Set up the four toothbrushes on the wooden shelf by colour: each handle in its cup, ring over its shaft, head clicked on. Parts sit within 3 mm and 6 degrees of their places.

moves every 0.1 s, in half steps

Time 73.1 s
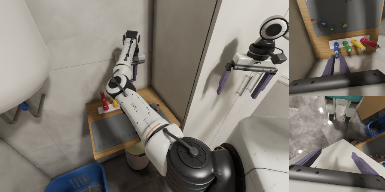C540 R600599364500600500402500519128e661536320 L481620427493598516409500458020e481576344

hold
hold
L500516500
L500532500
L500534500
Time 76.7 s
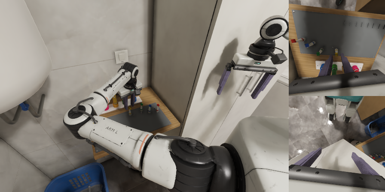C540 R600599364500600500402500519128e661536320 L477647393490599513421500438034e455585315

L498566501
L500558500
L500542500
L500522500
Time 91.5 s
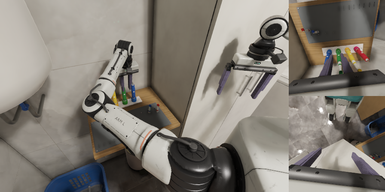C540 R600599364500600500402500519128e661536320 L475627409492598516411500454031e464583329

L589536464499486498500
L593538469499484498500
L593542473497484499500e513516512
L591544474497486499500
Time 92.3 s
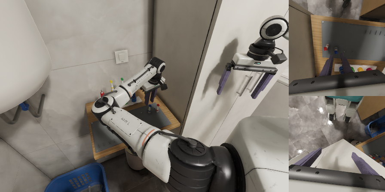C540 R600599364500600500402500519128e661536320 L508643399489598514422500437031e469591332

L502502499
hold
hold
L500518500
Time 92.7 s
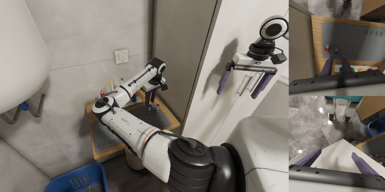C540 R600599364500600500402500519128e661536320 L508643399489598514422500438031e469591332

L500538500
L500558500
L500568500
L500558500
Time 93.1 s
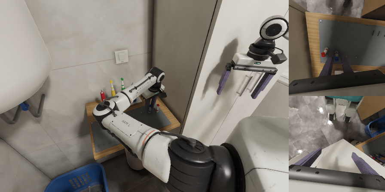C540 R600599364500600500402500519128e661536320 L508657399489598513422500438031e469595331

L500540500
L500522500
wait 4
L500500500500500500469
hold
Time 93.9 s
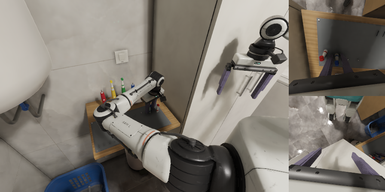C540 R600599364500600500402500519128e661536320 L508661399489598514422500438031e469597331

hold
hold
hold
hold
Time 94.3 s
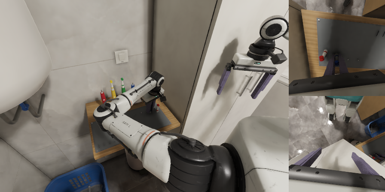C540 R600599364500600500402500519128e661536320 L508661399489598514422500438014e469597331

L498496501
L498482501
L495464504500502500500
L486444514500506500500
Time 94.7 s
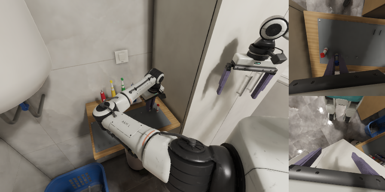C540 R600599364500600500402500519128e661536320 L507655400489598514421500439014e469596331

L473428525500508500500
L463424533498510501500e502466512
L458426537498512501500
L456428542500512500500
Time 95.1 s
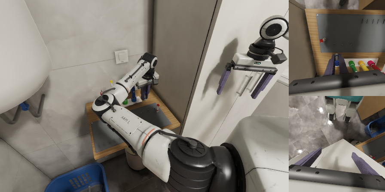C540 R600599364500600500402500519128e661536320 L499638407491599514416500446014e469589333

L455430545503510501500
L453430546501510502500
L452434548501512502500
L453440550501512502500
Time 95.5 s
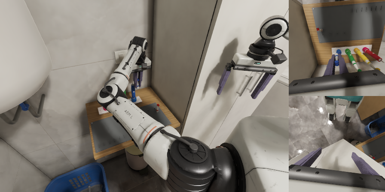C540 R600599364500600500402500519128e661536320 L488623418492599515412500453014e474582339

L455450549503510501500
L465470543503506501500
L475486535501504502500
L486496520
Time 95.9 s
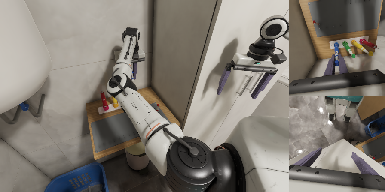C540 R600599364500600500402500519128e661536320 L481617426493599515410500457014e482575345

hold
hold
hold
L501510502
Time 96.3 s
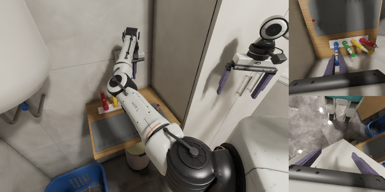C540 R600599364500600500402500519128e661536320 L481617426493599515410500457014e482575345

L501518502502502499500
L500522500
L500520500
L500522500
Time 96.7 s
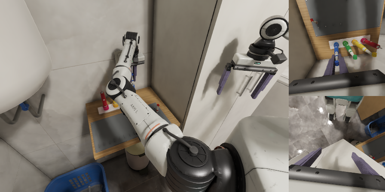C540 R600599364500600500402500519128e661536320 L481622427493598516409500458014e481578344

L500524500
L500526500
L498530501
L496528501
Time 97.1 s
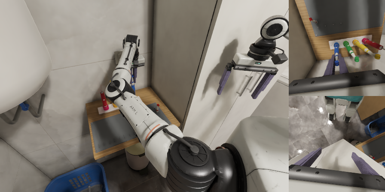C540 R600599364500600500402500519128e661536320 L481624427493598518409501458014e480580344

L496532500
L496532500
hold
L498518501
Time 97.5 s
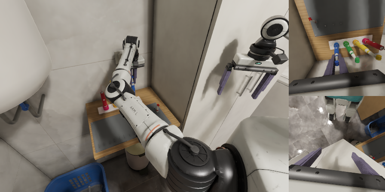C540 R600599364500600500402500519128e661536320 L481626427493598517409501458014e480580343

L500512500
L500508500
L499504498
hold
hold
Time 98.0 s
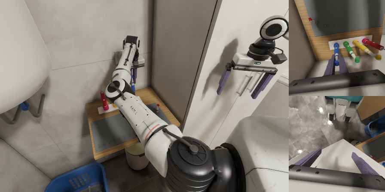C540 R600599364500600500402500519128e661536320 L481626427493598517409501458014e480580344

L500502500498500501517
hold
hold
hold
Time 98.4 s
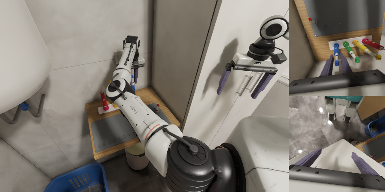C540 R600599364500600500402500519128e661536320 L481626427493598516409500458031e480580344

L501500497
L510498481
L520498462503500501500e458508467
L531500452510504503500e444516455
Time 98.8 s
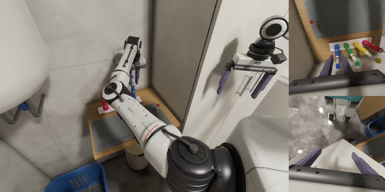C540 R600599364500600500402500519128e661536320 L483626423492598517409500458031e476581340

L544508451515508505500e443518447
L560518456523510509500e450520446
L576526458530514510500
L584532462531516509500
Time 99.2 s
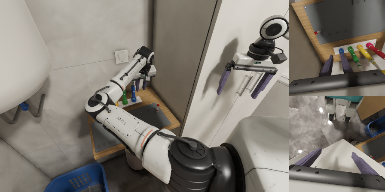C540 R600599364500600500402500519128e661536320 L496629413487593535406500466031e464586329

L586536463530514510500
L586540461520510507500
L582542462511506502500
L562538472504504500500
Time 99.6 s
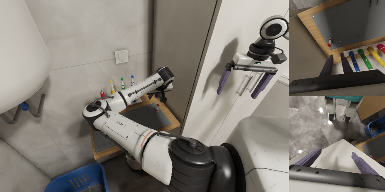C540 R600599364500600500402500519128e661536320 L515638404485585551404500473031e464591327

L540530483
L519516493
L506506498
hold
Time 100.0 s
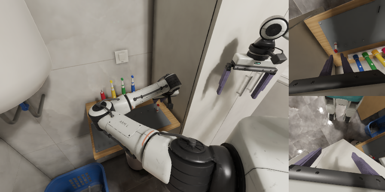C540 R600599364500600500402500519128e661536320 L520642402486585551403500474031e466593329

hold
L498518501
L500540500
L499558498e498510494
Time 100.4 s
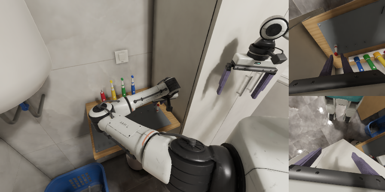C540 R600599364500600500402500519128e661536320 L520648402486585551403500474031e466595328

L500566500
L498558501
L500542500
L502522499
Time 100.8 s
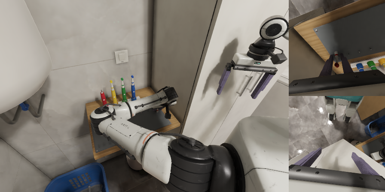C540 R600599364500600500402500519128e661536320 L520659402486585551403500474031e466598327

hold
hold
L500500500
L500500500500500500469
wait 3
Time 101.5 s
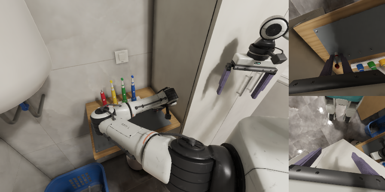C540 R600599364500600500402500519128e661536320 L520660402486585551403500474019e466598327

hold
hold
L500498500
L498484501
L492468501500502500500
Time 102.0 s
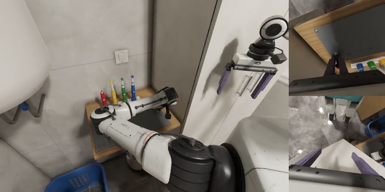C540 R600599364500600500402500519128e661536320 L520658402486585551403500474013e466598327

L470456499
L444450500500504500500
L427450500499506498500
L415450500
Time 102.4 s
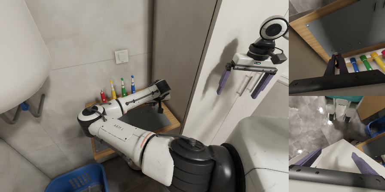C540 R600599364500600500402500519128e661536320 L509648402488585552403500477013e459590320

L410450500500504500500
L410452500501506502500
L411454502500506500500
L409456502500504500500
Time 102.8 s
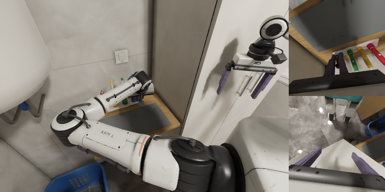C540 R600599364500600500402500519128e661536320 L489637402490585552402500481013e451581306

L407456503500504500500
L407456503501504502500
L407458503501504502500
L408460505500506500500
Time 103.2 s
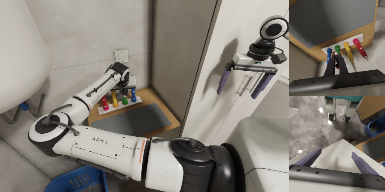C540 R600599364500600500402500519128e661536320 L468627402492585552401500484013e448574296

L408462505500506500500
L407464508501504502500
L408464511501504502500
L415470513501504502500
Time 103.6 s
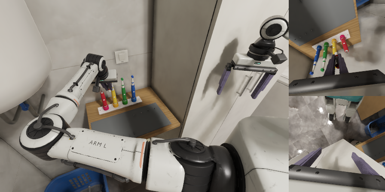C540 R600599364500600500402500519128e661536320 L448619404494585553401500489013e448573294

L434482517501504502500
L455492517
L478498510
hold
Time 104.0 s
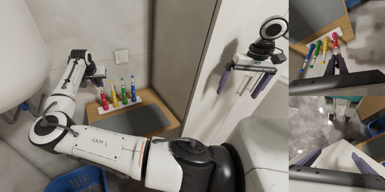C540 R600599364500600500402500519128e661536320 L437616407495585553400500491013e449575298

L500500500500500500500
hold
hold
L503508501500502504500
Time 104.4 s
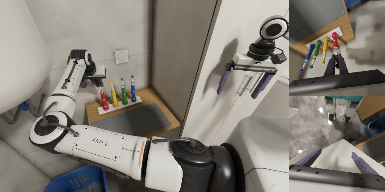C540 R600599364500600500402500519128e661536320 L437616407495585553400500491013e449575298

L503518501499502509500
L500520500
L498520501501500502500
L500522500
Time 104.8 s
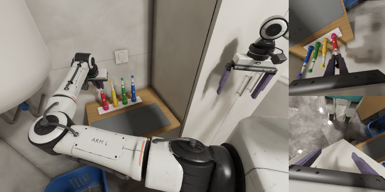C540 R600599364500600500402500519128e661536320 L437620407492585553400496491013e448575297

L502524499
L499528498
L500534500
L500530500
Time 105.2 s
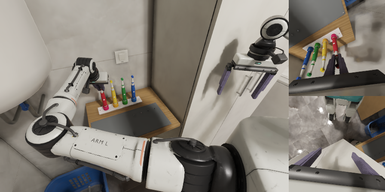C540 R600599364500600500402500519128e661536320 L437623407492583555400496491013e448574296

L499534498
L500536500
L500534500
L500522500
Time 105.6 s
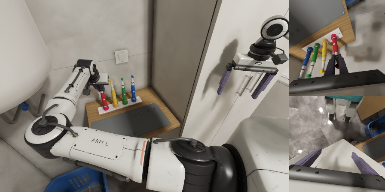C540 R601599364500600500402500519128e661536320 L437625407492583555400496491013e448574296

L499514498
L500508500
L500504500
hold
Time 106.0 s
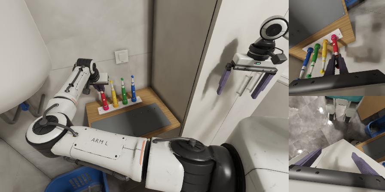C540 R600599364500600500402500519128e661536320 L437625407492584554400496492013e448574296

L500502500
hold
hold
L500502500498500501521
hold
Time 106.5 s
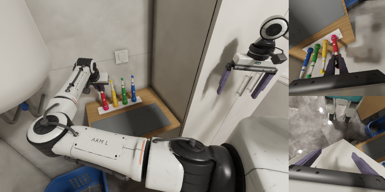C540 R600599364500600500402500519128e661536320 L437625407492585553400495492013e448574297

hold
hold
hold
hold
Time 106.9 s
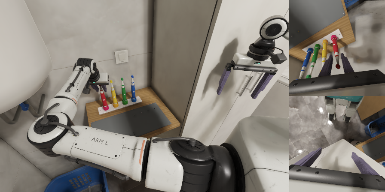C540 R600599364500600500402500519128e661536320 L437625407492585553400495492034e448575297

L501498491
L502498476
L503494456e491482454
L510490441e494474438
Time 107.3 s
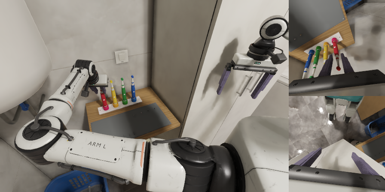C540 R600599364500600500402500519128e661536320 L438624400491584553400495491034e447572291

L518478433
L528466434
L539456438
L541452444
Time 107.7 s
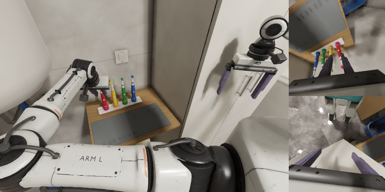C540 R600599364500600500402500519128e661536320 L445616386491584553401495491034e447565276

L535458457
L527470470
L515482484
L506492493
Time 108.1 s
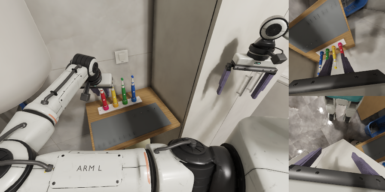C540 R600599364500600500402500519128e661536320 L450610380491585553400495491034e449562270

hold
hold
hold
hold
